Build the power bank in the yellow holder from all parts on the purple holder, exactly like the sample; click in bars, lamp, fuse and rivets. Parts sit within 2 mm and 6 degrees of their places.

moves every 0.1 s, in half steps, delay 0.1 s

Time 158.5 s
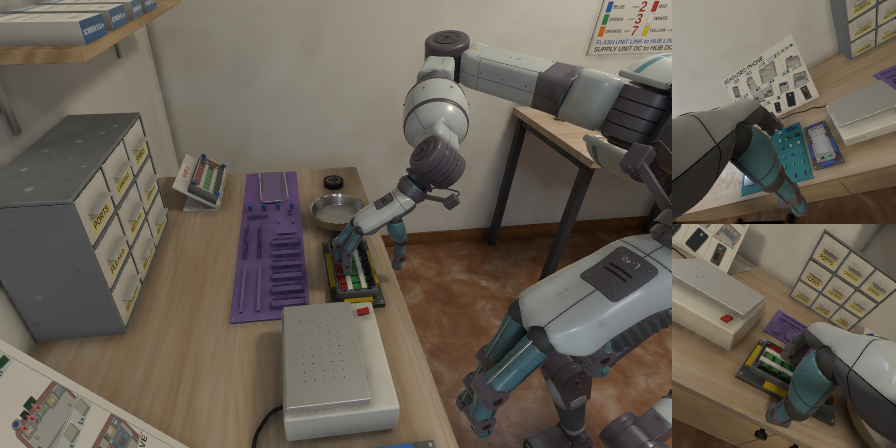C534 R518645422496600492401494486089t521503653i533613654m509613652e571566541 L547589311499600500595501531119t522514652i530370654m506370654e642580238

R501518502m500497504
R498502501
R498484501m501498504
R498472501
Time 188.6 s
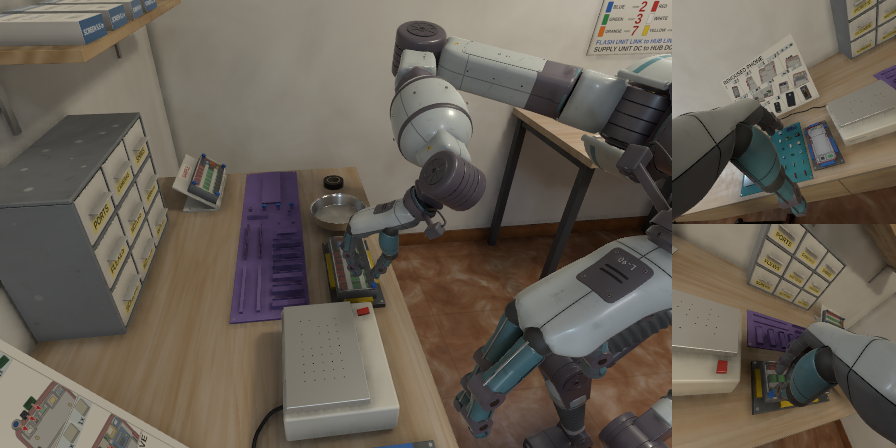C534 R514637409494600503407493537014t521541653i534575654m509575654e546556509 L546590311500600500595500532119t522514652i530370654m506370654e642579238

R500530497
R502536499
R502528499e495506494
R501524502501500502500e496504491
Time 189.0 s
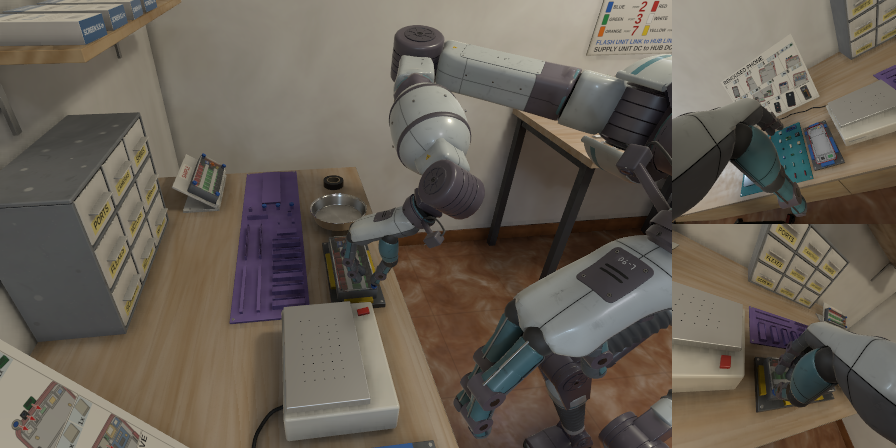C534 R514641409494600503407493537013t521542653i534574654m509575654e545558508 L546589311500600500595500532119t522514652i530370654m506370654e642579238

hold
R497522502
R497520502t501497501
R495512504
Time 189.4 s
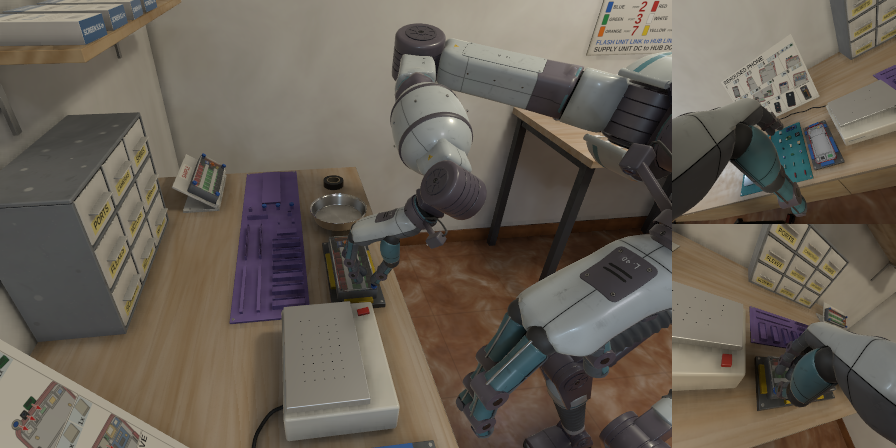C534 R515641408493600503407493537011t520543652i534574654m509575654e545558508 L547589311499600500595501531119t522514652i530370654m506370654e643579238

R495502504t502496501
R495490504
R498482501t501497501
R500482500t500500501
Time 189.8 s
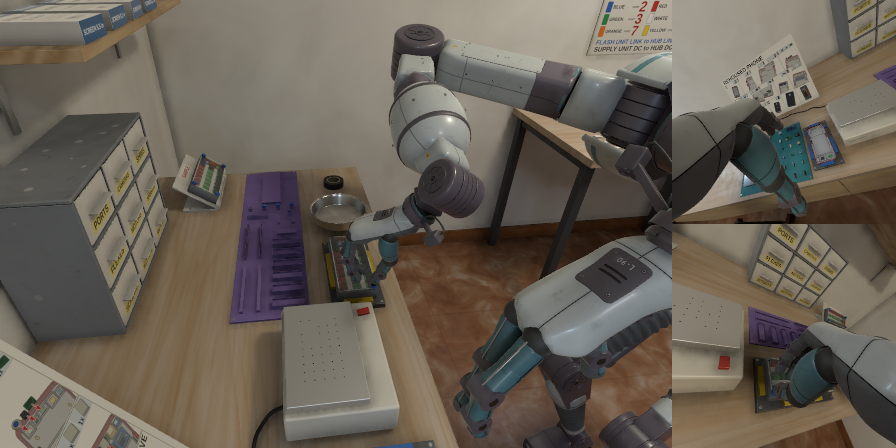C534 R514640409493600503407493537014t522540653i534574654m509575654e546558508 L546590311500600500595500531119t522514652i530370654m506370654e642579238

Rt499501500
hold
hold
R490500513
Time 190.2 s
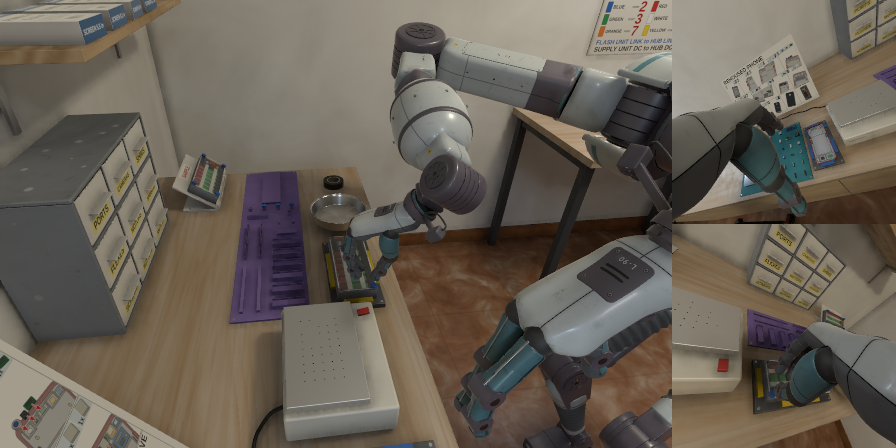C534 R514639409493600504407492537014t521541654i534574654m509575654e546557508 L546590311500600500595500532119t522514652i530370654m506370654e642579238

R476500531t500501500e518498531
R456500561e535500556
R440500583e549510578
R426500601e558514584
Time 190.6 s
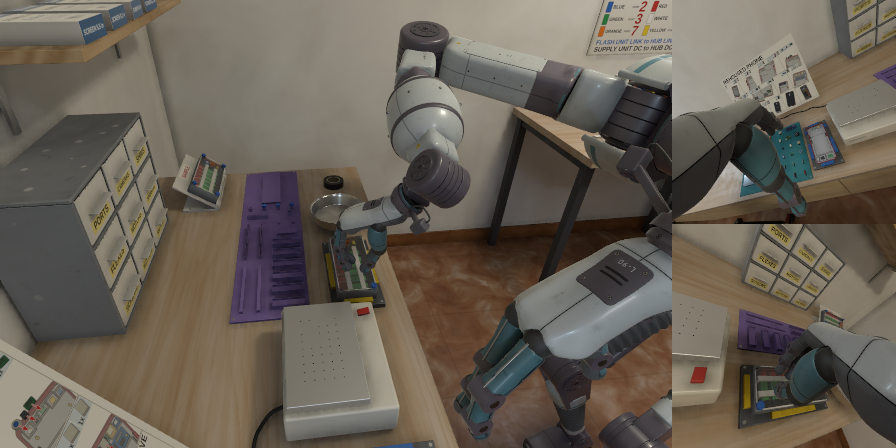C534 R507639417493600504407492537013t521541654i534574654m509575654e549557514 L546590311500600500595500532119t522514652i530370654m506370654e642580238

R419504611498500501500e564518585
R415502614e565518579
R417502615e558518564
R417502613e552518556
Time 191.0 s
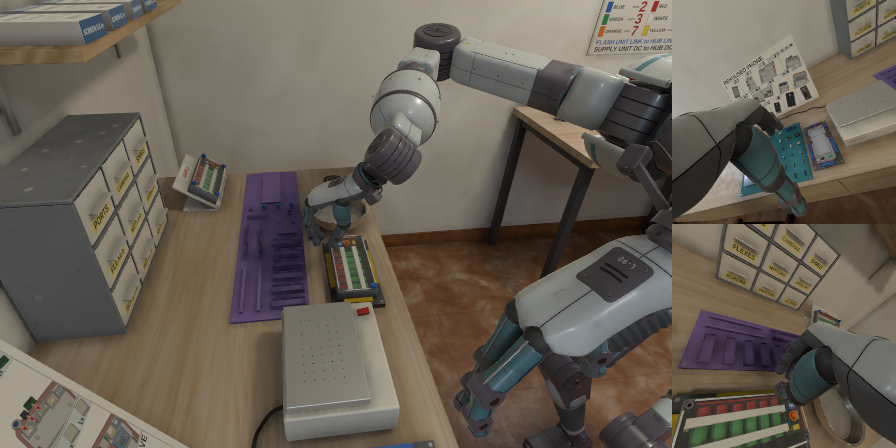C534 R490639439493600503407493537013t522542654i534574654m509575654e561560531 L546590311499600500595500531119t522514652i530370654m506370654e642579238

R415502614e548518547
R415502614498500501500e542514539
R415504614e532514529
R414502612e527508522
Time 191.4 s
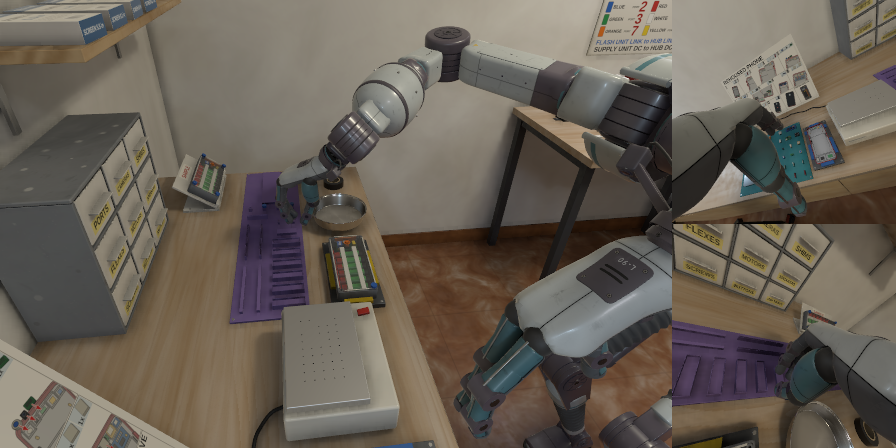C534 R470639465494600503407493537013t522542654i534574654m509575654e572564542 L546590311499600500595501531119t522514652i530370654m506370654e642579238

R417502613500500503500e520506517
R422500606e513504510
R429500596
R446500571
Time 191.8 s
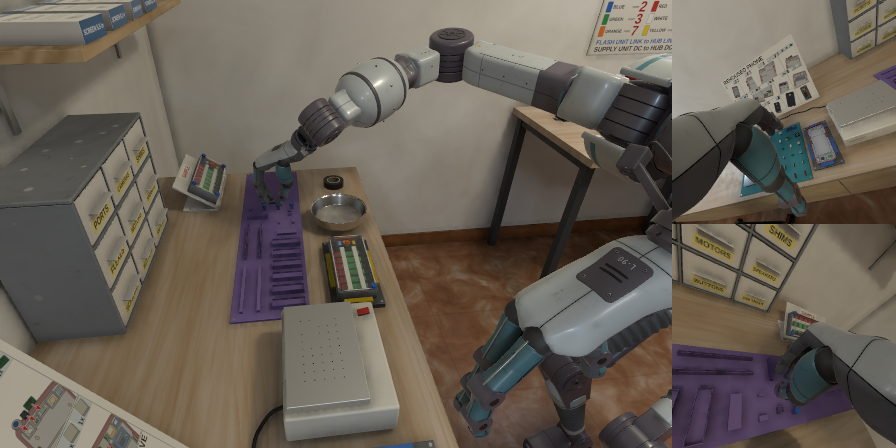C534 R456640484494600502407493537013t522542654i534574654m509575654e574564544 L546590311499600500595501532119t522514652i530370654m506370654e642579238

R464500545
R483500520
hold
hold
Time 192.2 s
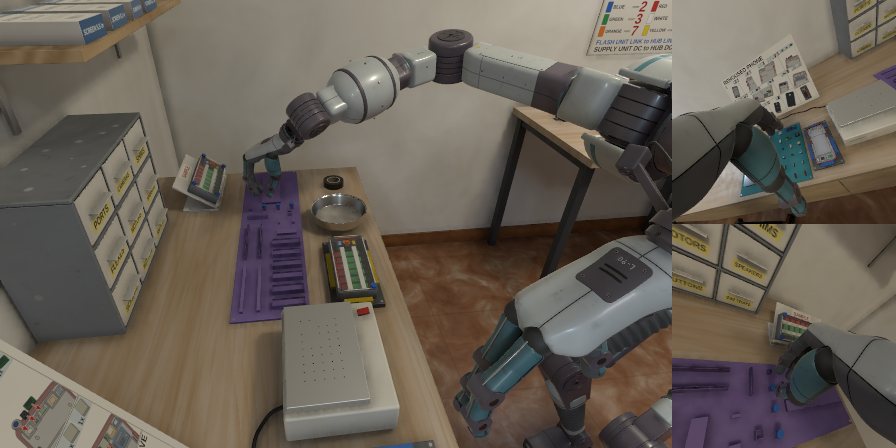C534 R449640493493600502407493537013t522542654i534574654m509575654e574565544 L546590311500600500595500532119t522514652i530370654m506370654e642579238

hold
hold
R500512500
R500522500
R500538500
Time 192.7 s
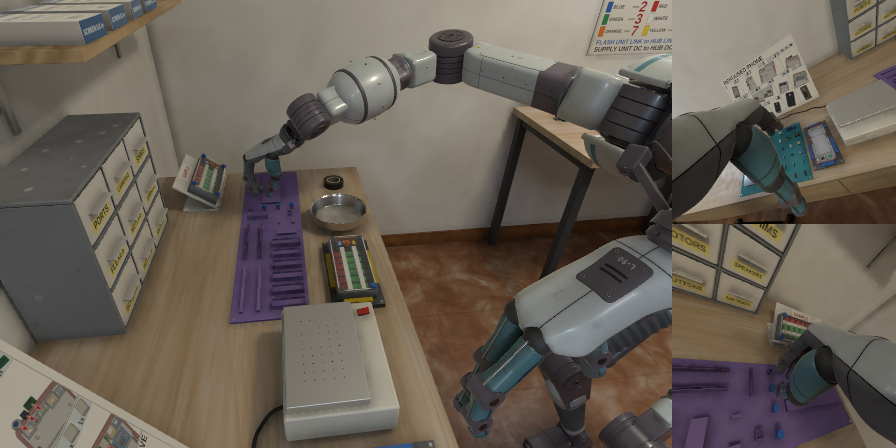C534 R449640493493600502407492537013t522542654i534574654m509575654e574566544 L546590311500600500595500531119t522514652i530370654m506370654e642579238

R498546501501500502500e490506493
R498544501
R500528500
R502514499
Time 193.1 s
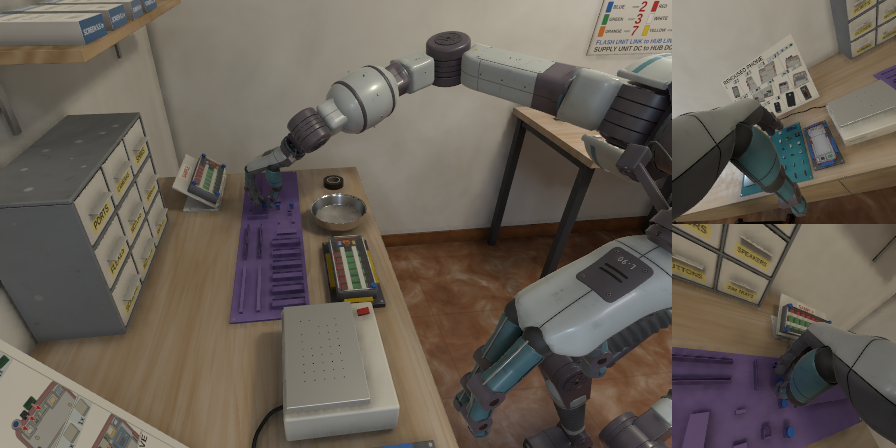C534 R449649493492600503408492537013t522542654i534574654m509575654e573567543 L546590311500600500595500532119t522514652i530370654m506370654e642579238

hold
hold
hold
Rt500504500i500497500m500497500
Rt500506500i500496500m500495500
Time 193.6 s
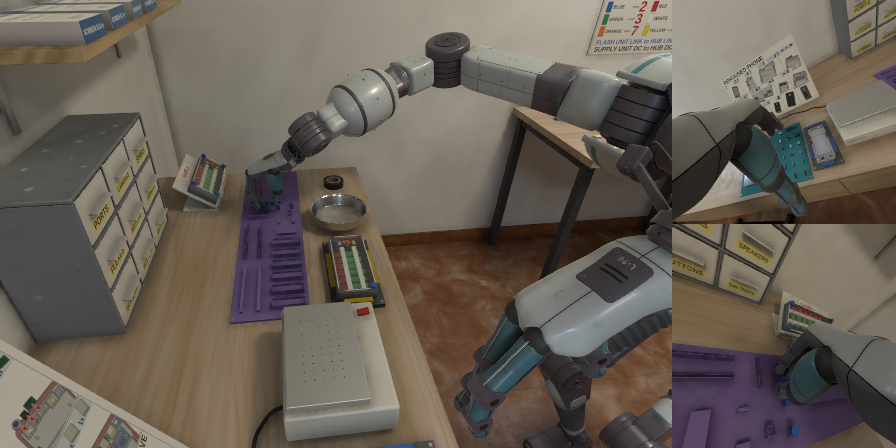C534 R449651493492600503408491537013t522542654i534574654m509575654e573568543 L546590311500600500595500532119t522514652i530370654m506370654e642579238

Rt500506500i500495500
Rt500506500i500495500m500495500
Rt500502499i499500500m500499500
Rt500504498i499499499m499498499
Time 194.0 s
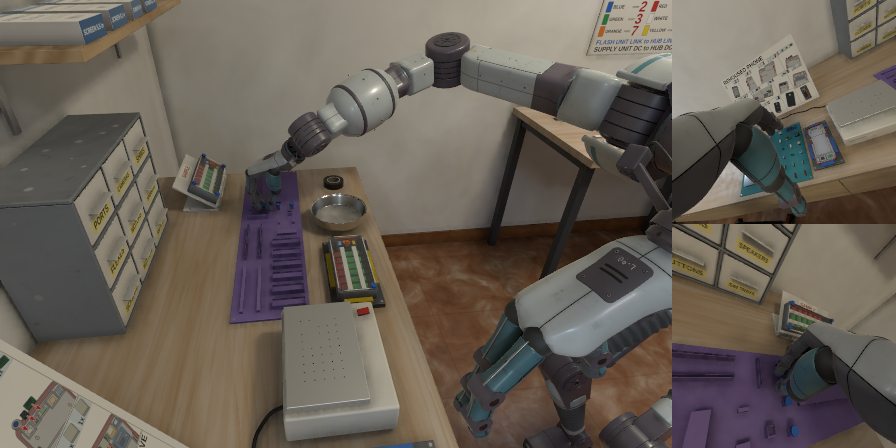C534 R449651493492600503408491537004t522546654i534570655m510571655e573568543 L546590311500600500595500532119t522514652i530370654m506370654e642579238

hold
Rt500505499i500497499m500497499
hold
R500498500
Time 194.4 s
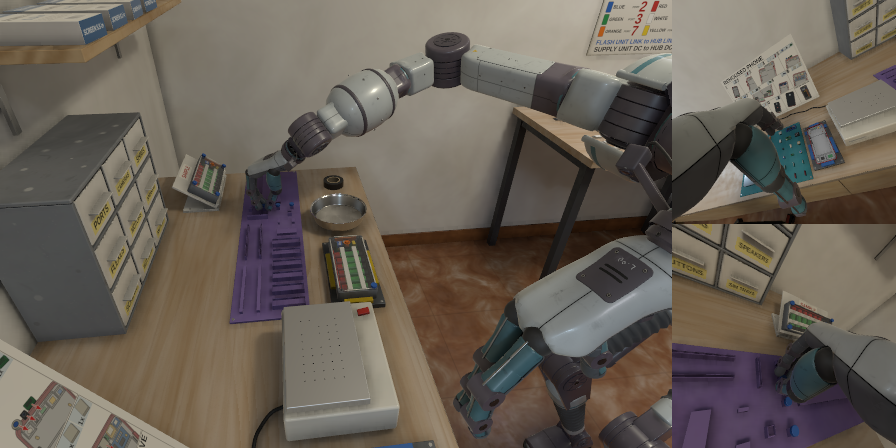C534 R449651493492600503408492537003t522547653i534570654m509570655e573568543 L546590311500600500595500532119t522514652i530370654m506370654e642579238

R500496500
R500494500
hold
hold
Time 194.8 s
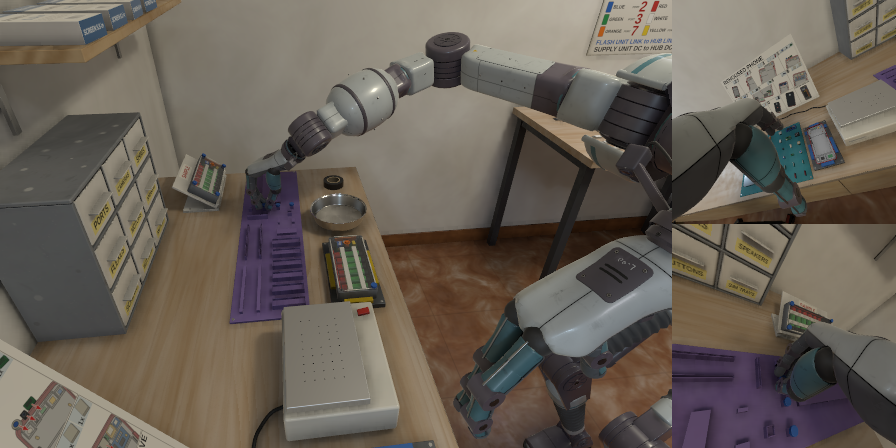C534 R449650493492600503408492537002t522547654i534570654m509570655e573567543 L546590311500600500595500532119t522514652i530370654m506370654e642579238

hold
R499496498
R499492498
R502480499
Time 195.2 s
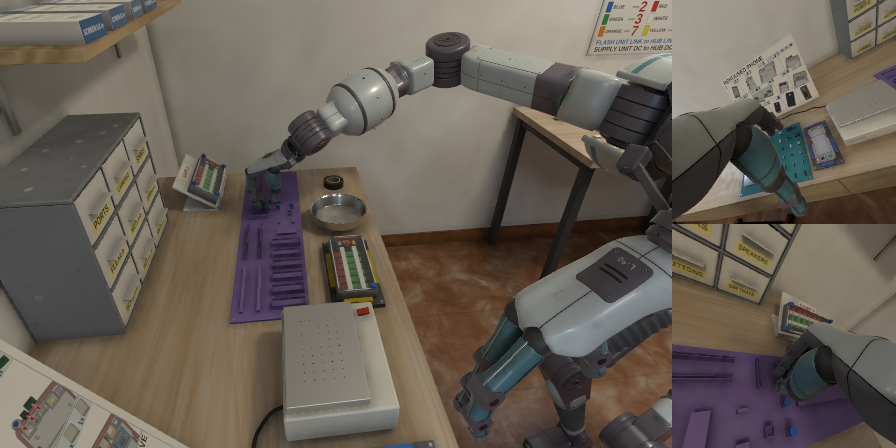C534 R449649493492600503408492537002t522547654i534570654m509570655e573567543 L546590311500600500595500532119t522514652i530370654m506370654e642579238

R506468498
R525458484
R550456467
R577468447e527494522
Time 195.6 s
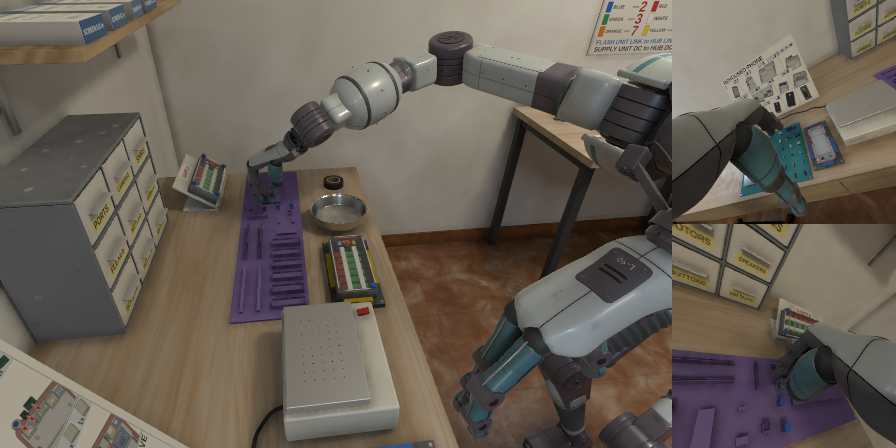C534 R452643491492600503408491537002t522547654i534570654m509570655e575567544 L546590311500600500595500532119t522514652i530370654m506370654e642579238

R595484433e526498521
R605498426500500497500e520502517
R607508427e515506514
R609508425e510504510
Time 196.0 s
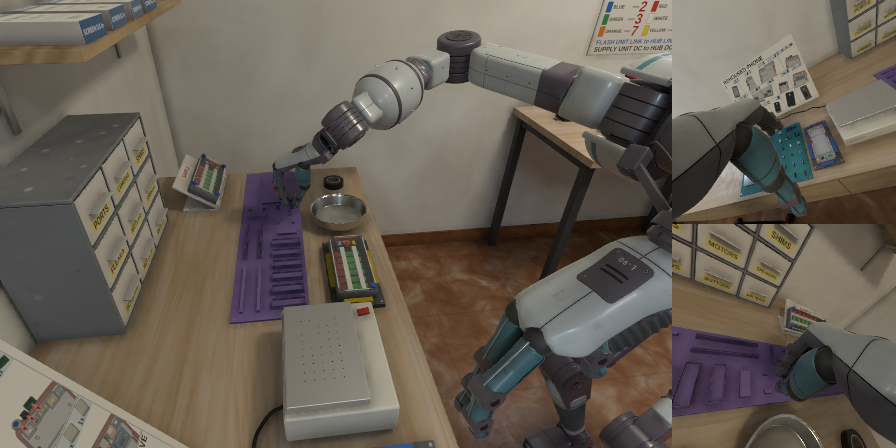C534 R472639477491600503408491537002t522547654i534570654m509570655e581567549 L546590311500600500595500532119t522514652i530370654m506370654e642579238

R611506424e504502505
R611504424e494500499
R609506425e488498494
R600508430e483496488
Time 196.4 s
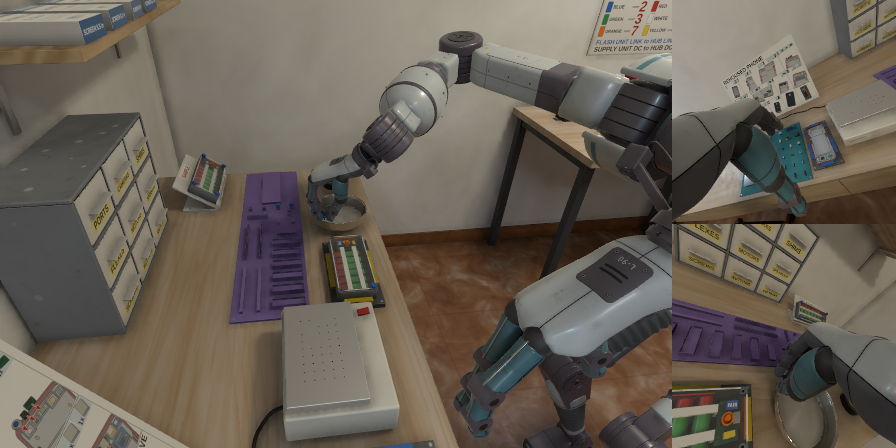C534 R498640461491600503408491537002t522547654i534570654m509570655e582567550 L546590311500600500595500532119t522514652i530370654m506370654e642579238

R589506438499500496500e478494484
R565504453
R543502470
R519502486
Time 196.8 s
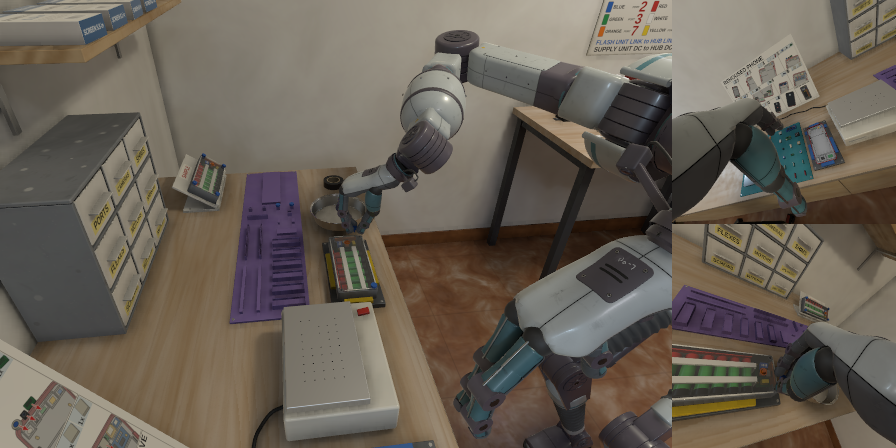C534 R511641452492600503408492537002t522547654i534570654m509570655e579567548 L546590311500600500595500532119t522514652i530370654m506370654e642579238

R506502495
hold
hold
hold
R501502502500500497500
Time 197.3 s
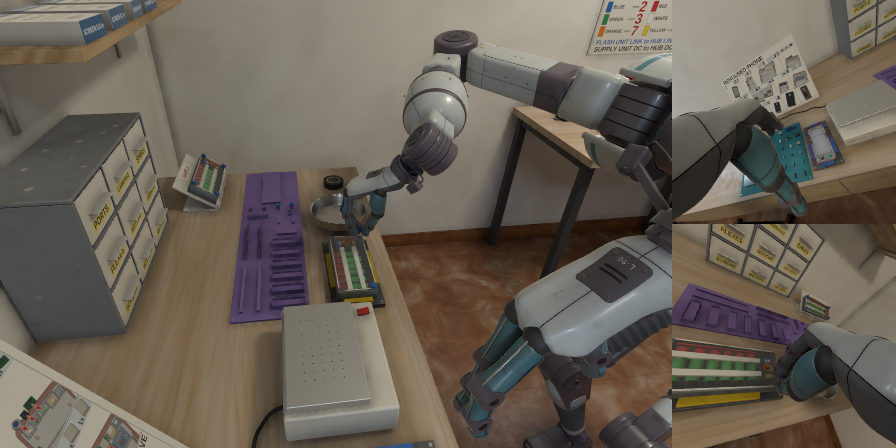C534 R513641451493600503407493537002t522547654i534570654m509570655e578566547 L546590311500600500595500531119t522514652i530370654m506370654e642579238

R501506502
R501506502
R500506500
R500506500
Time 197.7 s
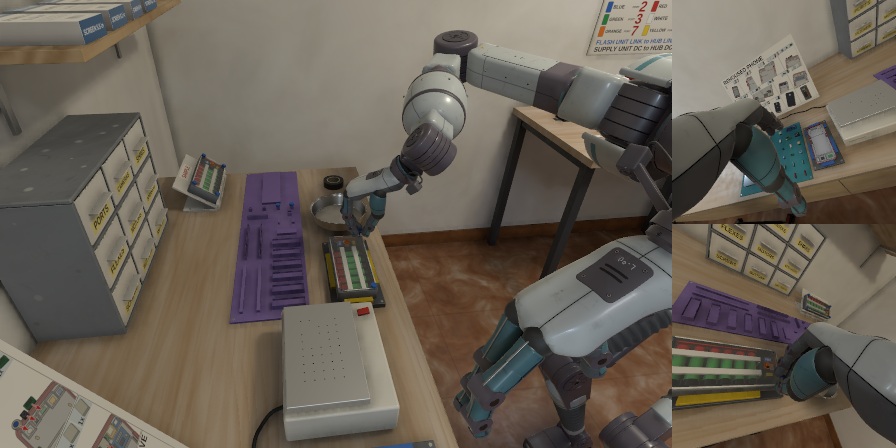C534 R513642451494600503407494537002t522547654i534570654m509570655e578567547 L546590311500600500595500532119t522514652i530370654m506370654e642579238

R500506500t499505499i500499500
R500506500
R500506500
hold
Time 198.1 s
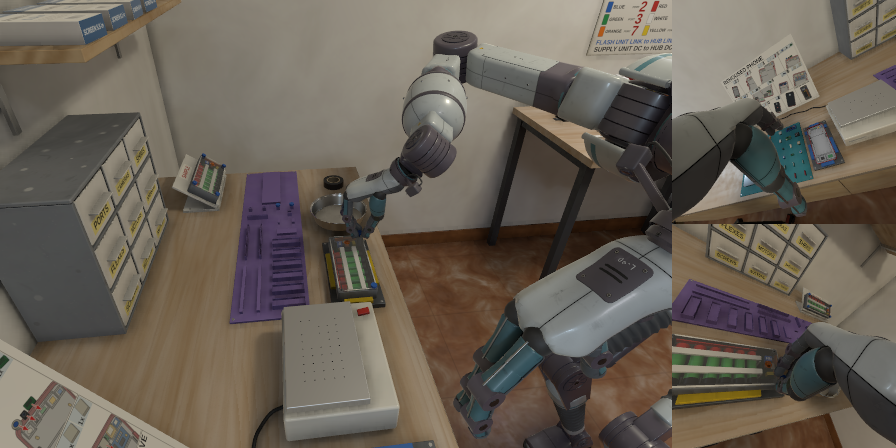C534 R513643451494600503407494537002t522547654i534570655m509570655e578567547 L546590311500600500595500532119t522514652i530370654m506370654e642579238

hold
R500504500
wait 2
R500500500
hold
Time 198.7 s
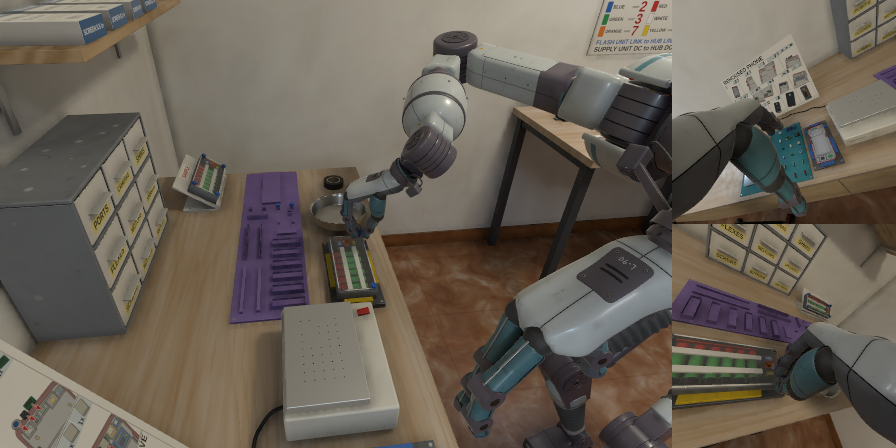C534 R513643451494600503407493537002t522547654i534570655m509570655e578567547 L546590311500600500595500532119t522514652i530370654m506370654e642579238

hold
hold
Rt499503499m500498499
Rt500501500i500499500m500499500
Rt500499500i500501500m500501500
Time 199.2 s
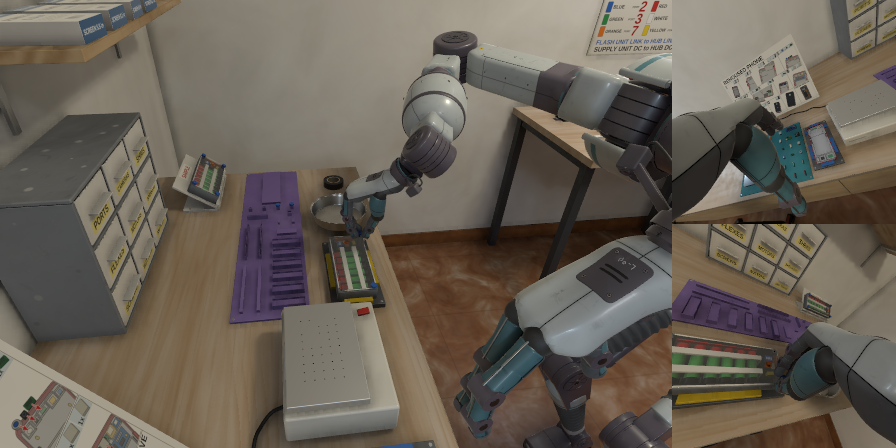C534 R513643451494600503407494537002t522547654i534570655m509570655e578567547 L546590311500600500595500532119t522514652i530370654m506370654e642579238

hold
Rt500499500i500502500m500501500
Rt500499500i500502500m500502500
Rt500496500i500505500m500505500
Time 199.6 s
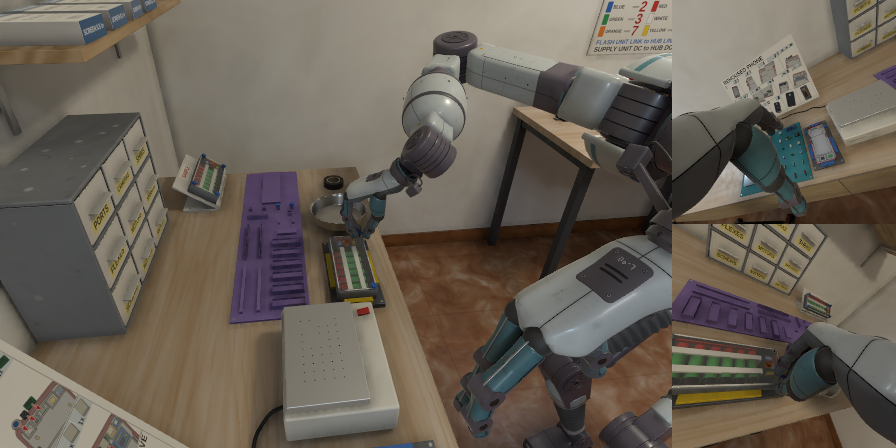C534 R513643451494600503407494537005t522546654i534571655m509571655e578567547 L546590311500600500595500532119t522514652i530370654m506370654e642579238

Rt500494500i500507500m500506500
Rt500496499i500504500m500503500
Ri499500500m500499500
R498494501i499497500
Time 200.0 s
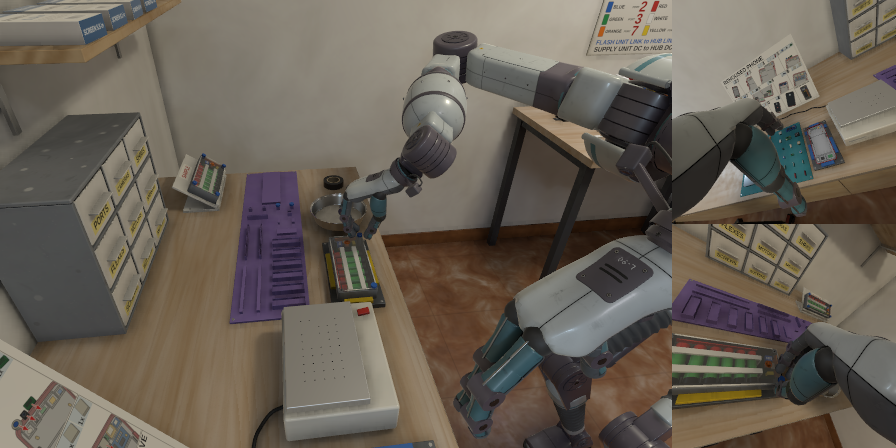C534 R513643451494600503407494537016t522541654i534577655m509577655e578567547 L546590311500600500595500532119t522514652i530370654m506370654e642579238

R494482502
R488472507i500499500
R477474512501500502500
R474480515
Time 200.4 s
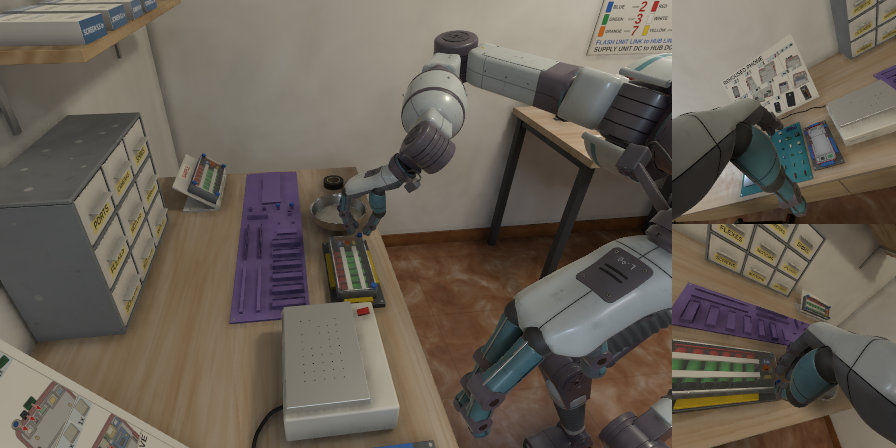C534 R512639452494600503407494537014t522541653i533575655m509575655e579566548 L546590311500600500595500531119t522514652i530370654m506370654e642579238

R483490508
hold
R500500500
hold
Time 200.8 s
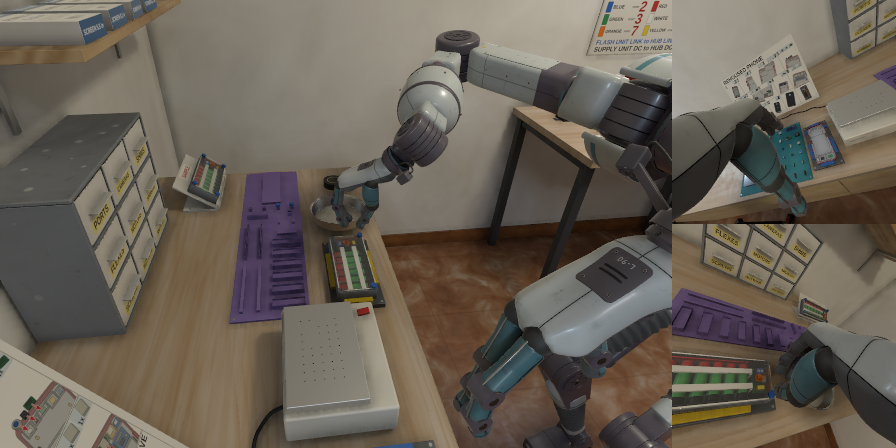C534 R508638453494600503407493537014t522541653i533575655m509575655e579566548 L546590311500600500595500532119t522514652i530370654m506370654e642579238

hold
R500514500
R500528497
R502534499
R503530498
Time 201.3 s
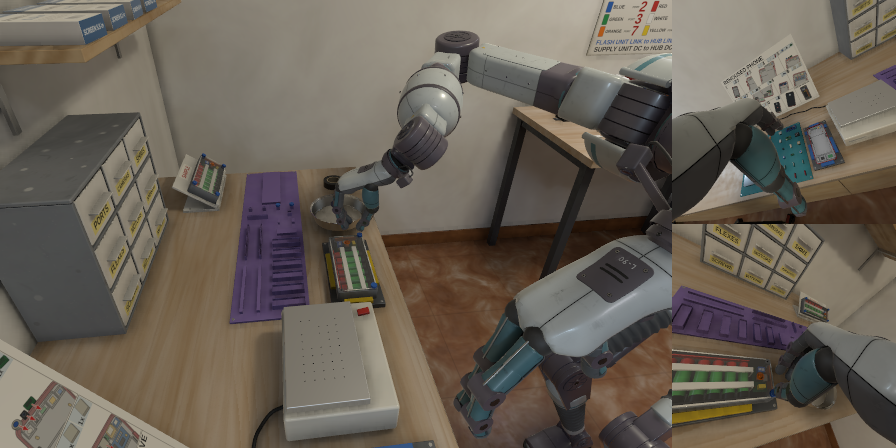C534 R509641453494600503407493537014t522541653i533575655m509575655e579567547 L546590311500600500595500532119t522514652i530370654m506370654e642579238

R503524500
R500522503501500502500
R497522502
R497520502t500496502
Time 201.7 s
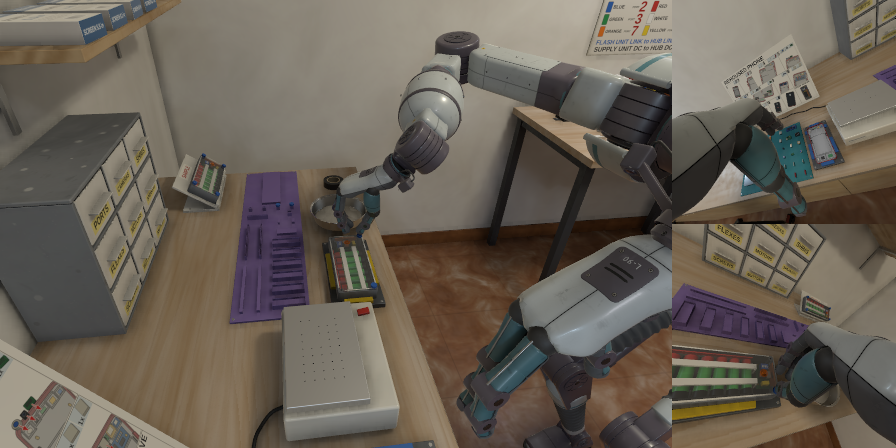C534 R509641452493600503407492537010t521544652i533575655m509575655e579568547 L547589311499600500595501532119t522514652i530370654m506370654e642579238

R497512502
R495502504t501495502e500494500 Le498500501
R495492504e500490503
R497482502t501495501
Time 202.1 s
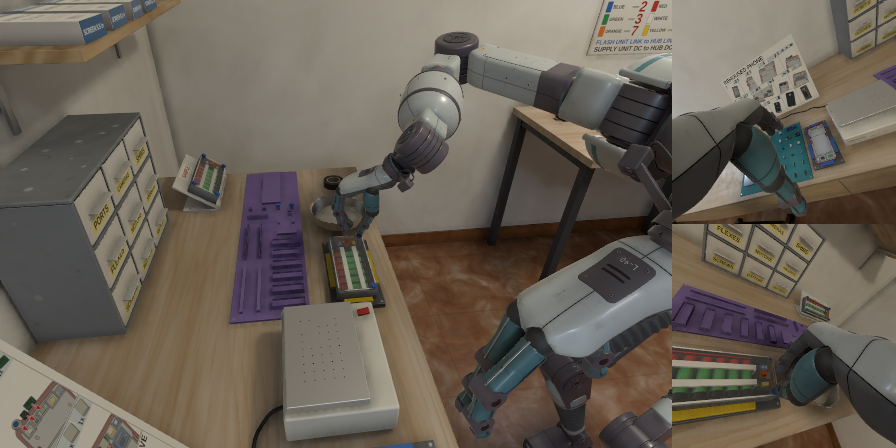C534 R509641453493600503407493537012t521543653i533575655m509575655e579567548 L546590311500600500595500532119t522514652i530370654m506370654e642579238

R500484500t500499500
R502490499500500500500t500501500
Rt500502499
hold
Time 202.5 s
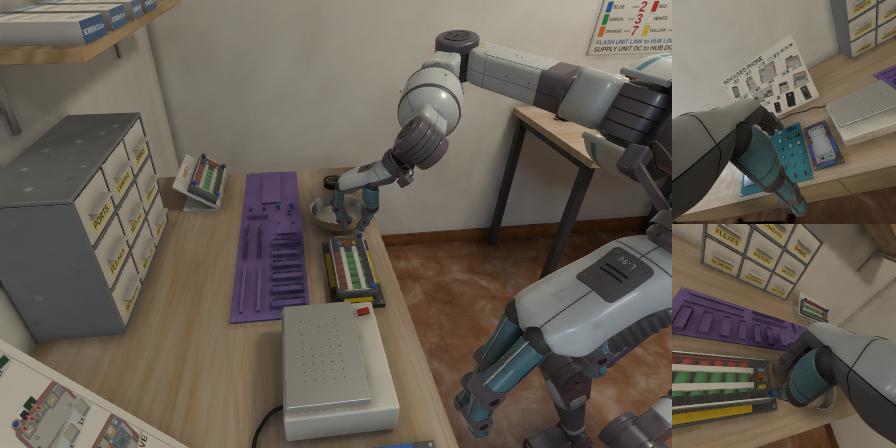C534 R509639453493600503407492537015t522539654i533575655m509575655e579566548 L546589311500600500595500532119t522514652i530370654m506370654e642579238

R497500502
R487500512
R469500526
R440500550
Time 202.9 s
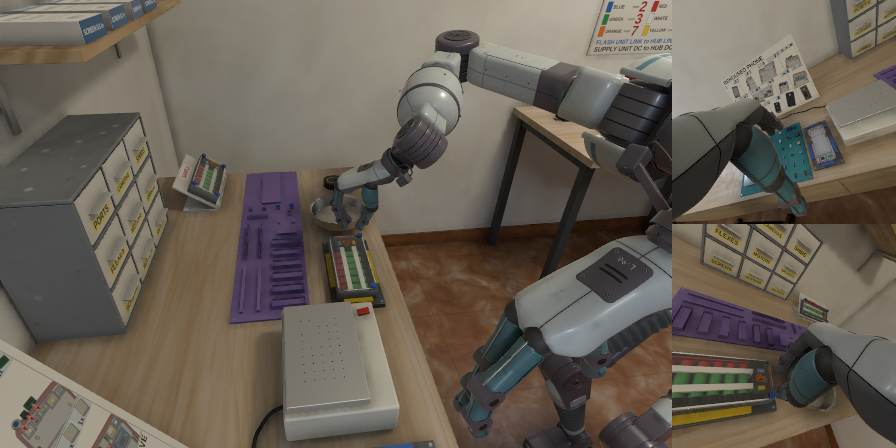C534 R507639454493600504407492537014t522541653i533575655m509575655e580566548 L546590311500600500595500532119t522514652i530370654m506370654e642579238

R415500574
R399500589e523506518
R394502595e517502512
R389500596500500503500e510500507
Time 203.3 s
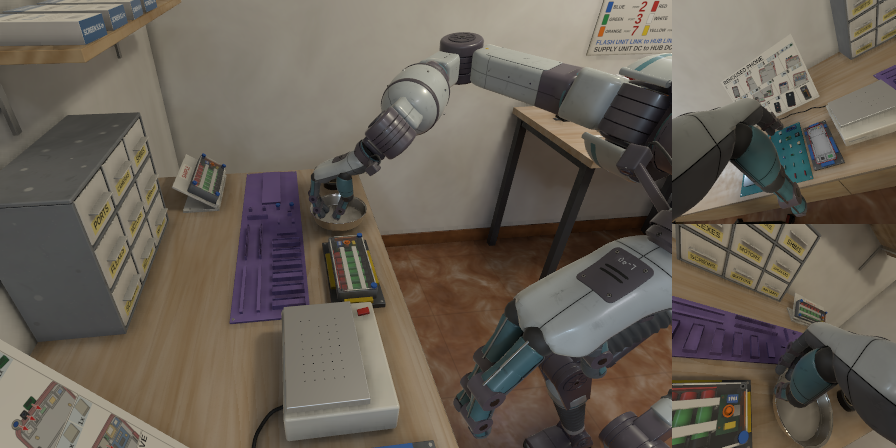C534 R492639467494600504407493537014t522541653i533575655m509575655e584568551 L546590311500600500595500531119t522514652i530370654m506370654e642579238

R389500596
R391500592
R403504583e484496492
R430508560e487494492
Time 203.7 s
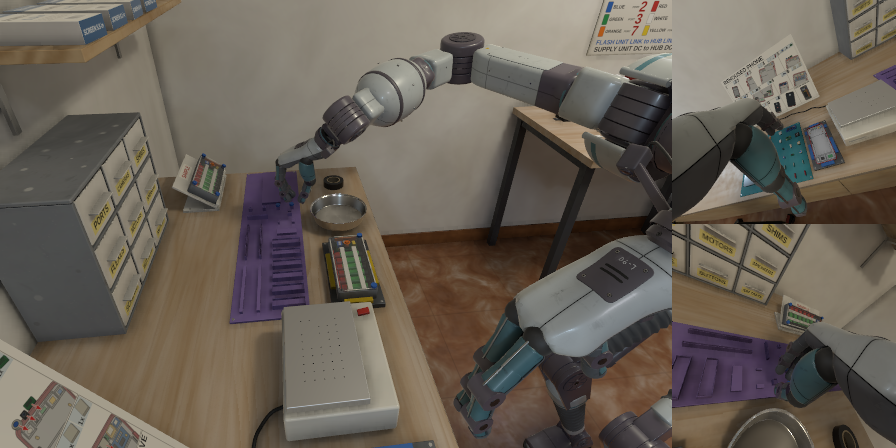C534 R469639486494600503407493537014t522541653i533575655m509575655e583568551 L546590311499600500595501532119t522514652i530370654m506370654e642579238

R461512534e494498495
R485510514e499502498
R495504504500500503500
hold
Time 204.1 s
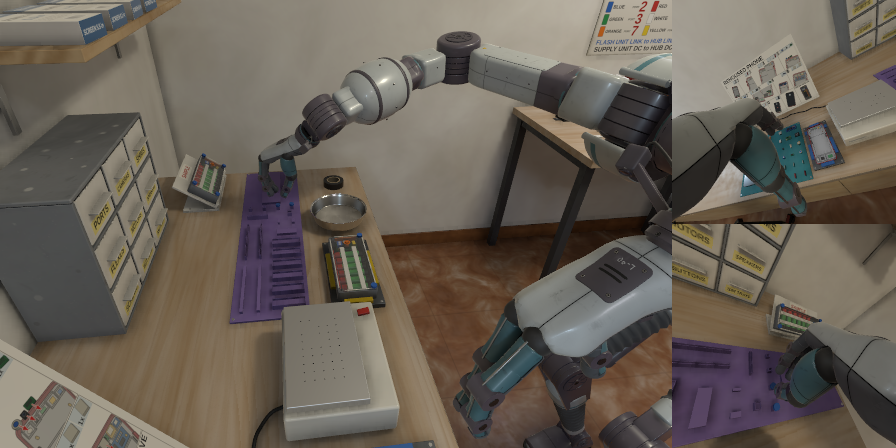C534 R459641494493600503407493537014t522541653i533575655m509575655e581567549 L546590311500600500595500531119t522514652i530370654m506370654e642579238

hold
R500500500
hold
hold
R499520498
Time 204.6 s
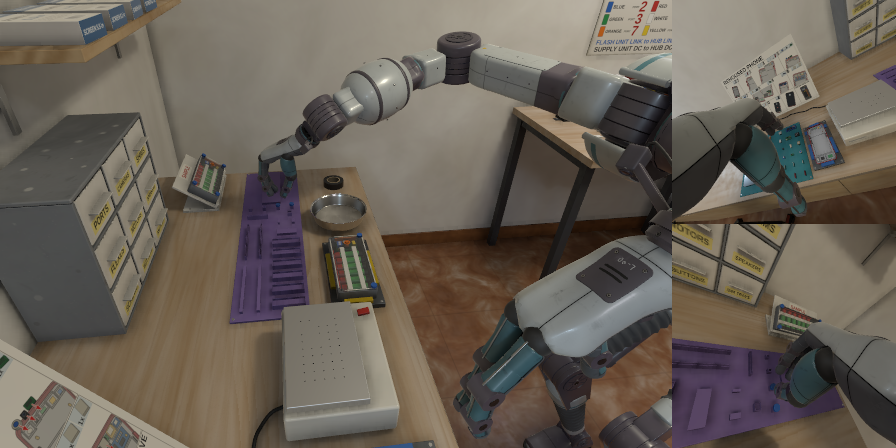C534 R458641494492600503407492537014t522541653i533575655m509575655e581568549 L546590311500600500595500532119t522514652i530370654m506370654e642579238

R499540498
R498550501
R498542501
R500526500
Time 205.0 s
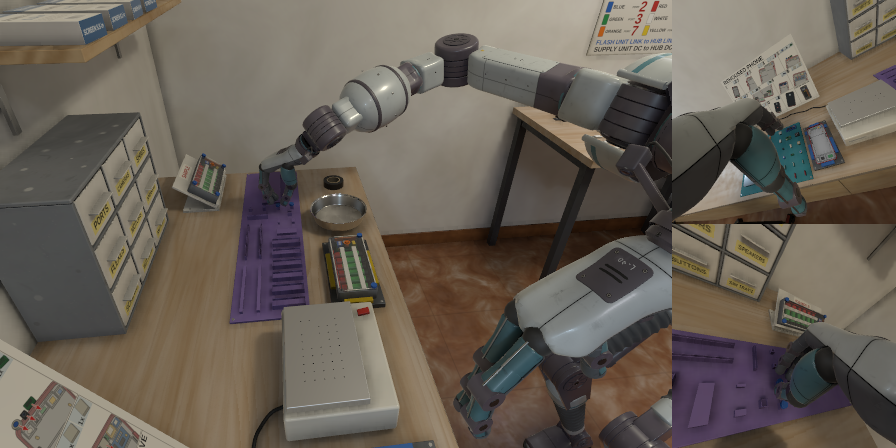C534 R458648494493600503407492537014t522541653i533575655m509575655e580569548 L546590311500600500595500532119t522514652i530370654m506370654e642579238

hold
hold
hold
Rt499501500i500498500m500497500
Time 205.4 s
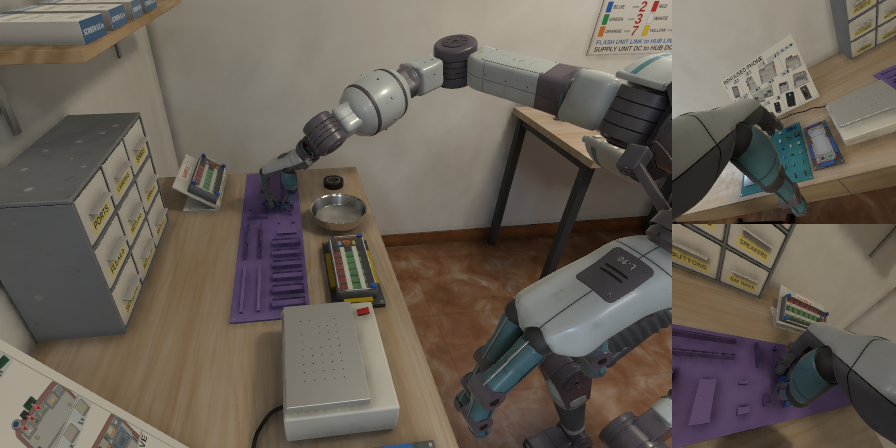C534 R458650494492600503407492537014t522541653i533575655m509575655e579570548 L546590311500600500595500532119t522514652i530370654m506370654e642579238

Rt499504500i500495500m500494500
Rt500504500i500495500m500494500
Rt500505500i500494500m500494499
Rt500504500i500494500m500499499
Rt500501499i500499499m499498499
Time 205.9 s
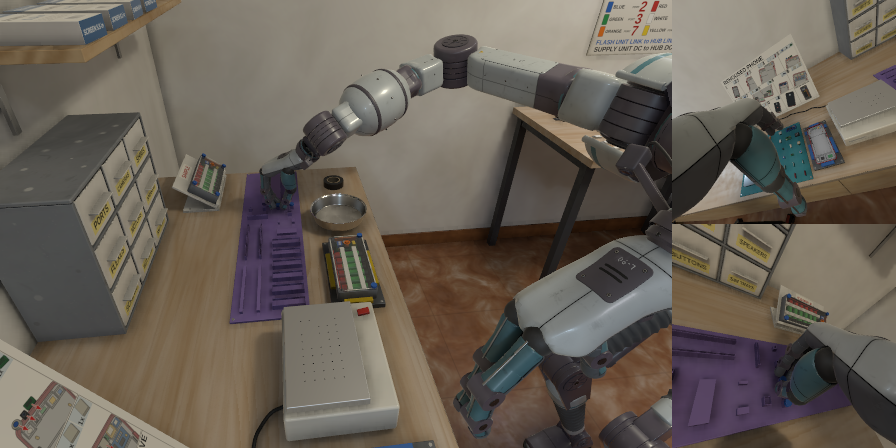C534 R458650494492600503407492537004t521544653i534569655m510569655e580570548 L546590311500600500595500532119t522514652i530370654m506370654e642579238

Rt500503499i499499499m499497499
hold
Rt500504499m500497499
Ri500498499
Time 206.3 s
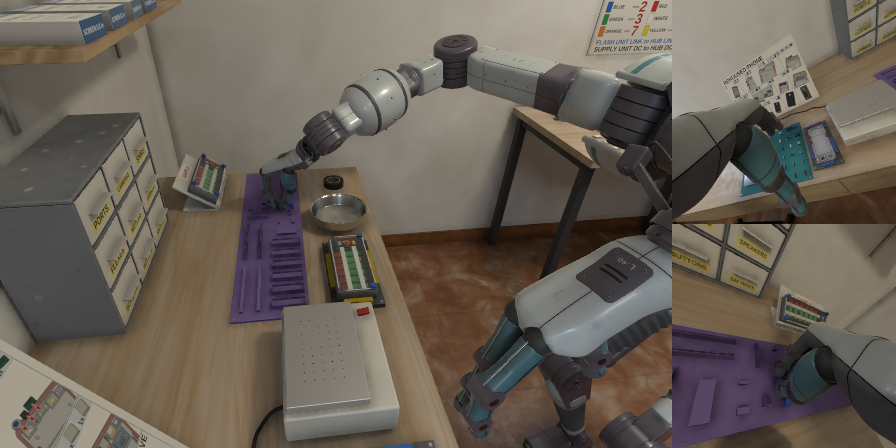C534 R458650494492600503407492537003t521545653i533569655m509568655e580570548 L546590311500600500595500532119t522514652i530370654m506370654e642579238

hold
R500498500
R500496500
hold
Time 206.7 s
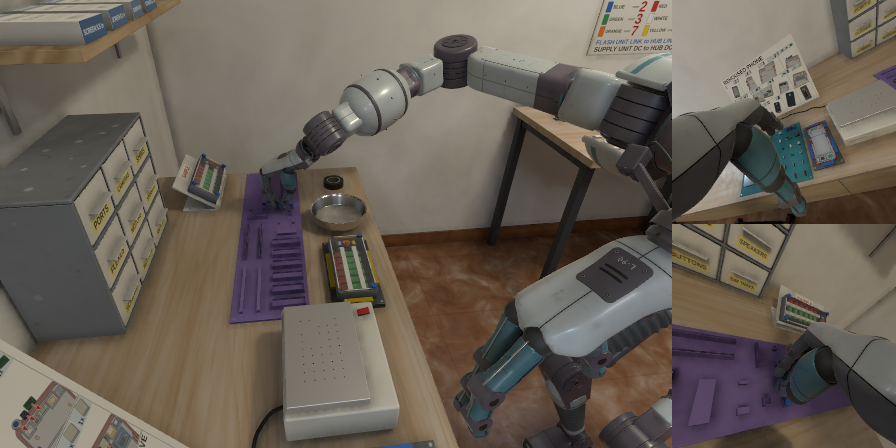C534 R458650494492600503407492537003t521545653i534568654m509568655e580570548 L546590311500600500595500532119t522514652i530370654m506370654e642579238

R500496500
hold
hold
hold
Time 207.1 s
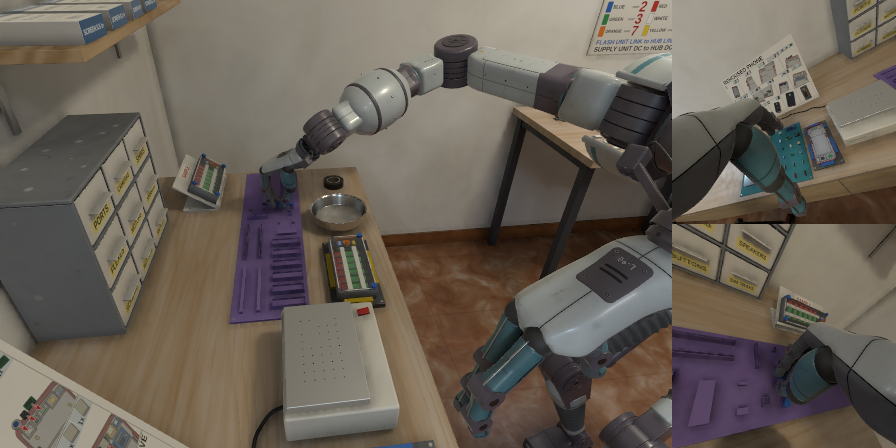C534 R458650494492600503407492537003t521545653i534568654m509568655e580569548 L546590311500600500595500532119t522514652i530370654m506370654e642579238

R500498500
R500492500
R502476499
R504464492500502497500e501486502
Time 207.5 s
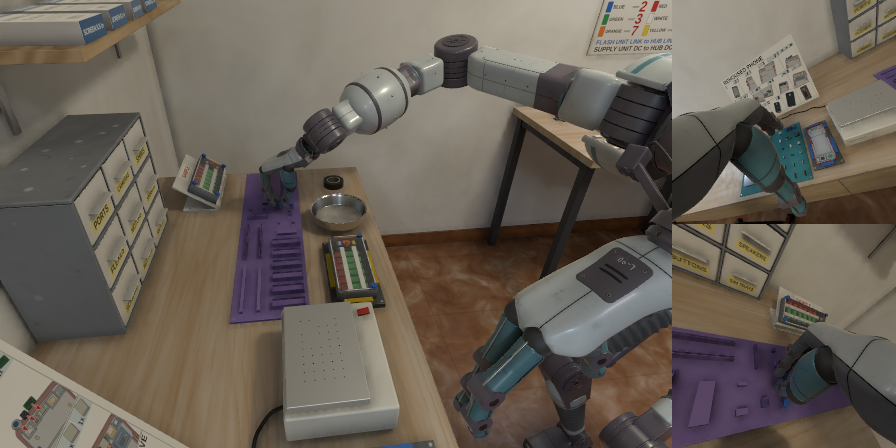C534 R458648494492600503407492537003t521545653i534568654m509568655e580569548 L546590311500600500595500532119t522514652i530370654m506370654e642579238

R517454462500506497500e494482495
R531454429500510500500e482482489
R546470398500514500500e471482474
R554486379502516499500e452480463
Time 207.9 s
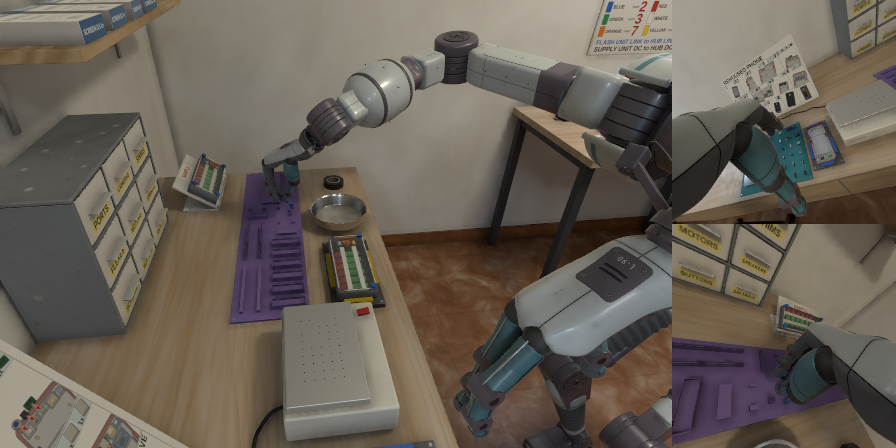C534 R463639485493600503410492542003t521545653i534568654m509568655e579567547 L546590311500600500595500532119t522514652i530370654m506370654e642579238

R558498368502516499500e439480449
R560502367502518499500e431480439
R560504367500518497500e426480428
R562502366500518497500e422478416
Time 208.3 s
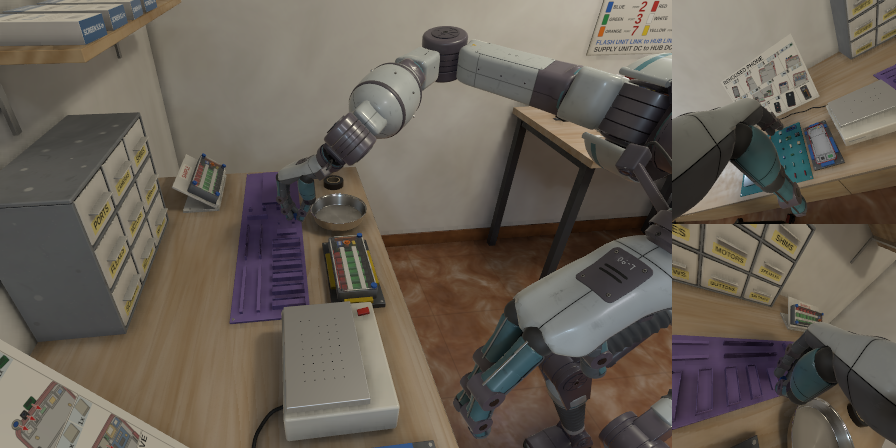C534 R475639459493600504415492553003t521545653i534568654m509568655e568563538 L546590311500600500595500532119t522514652i530370654m506370654e642579238

R562500366500518497500e421478409
R562502366500518497500e420484397
R559502365500518497500e421488389
R560504367500518497500e425492381
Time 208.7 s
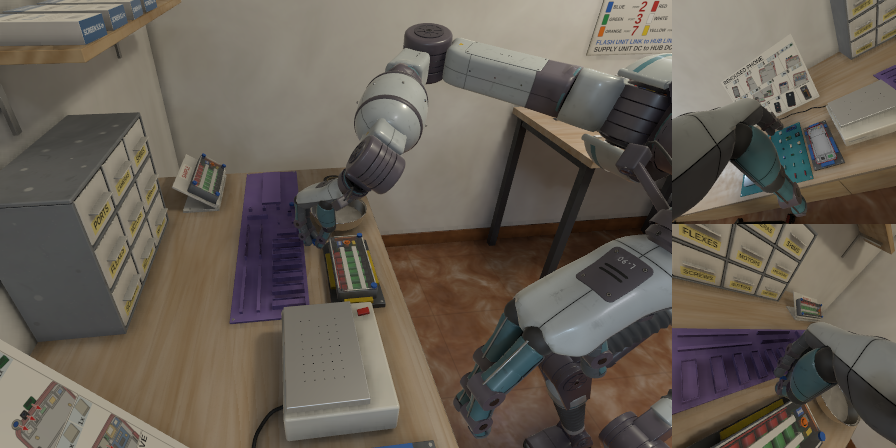C534 R490639429494600505424492564003t521545653i534568654m509568655e549558515 L546590311500600500595500532119t522514652i530370654m506370654e642579238

R558502371500516497500e433496378
R553504385500516497500e443504385
R539510416500512497500e462502416
R523514450e478494444
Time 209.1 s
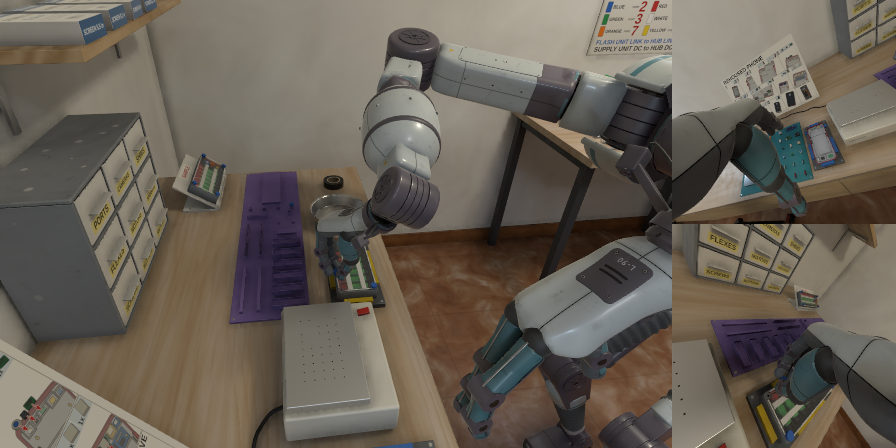C534 R500639408495600505431493572003t521545653i534568654m509568655e540558497 L546590311500600500595500532119t522514652i530370654m506370654e642580238

R510510480500502500500e491488472
R505508496
hold
hold
